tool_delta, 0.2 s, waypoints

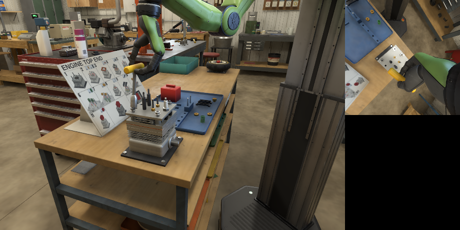R -106 132 630, -66 75 1, 73 65 -19, 14, tips 15 33 124, 21 62 125, 4 62 125, -13 60 121. Base. Camera 1240, 0 42 91, 100 1 0

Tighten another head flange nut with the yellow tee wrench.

R501503502500499500486t500519493i499488496m500494497r501498499 B500500500
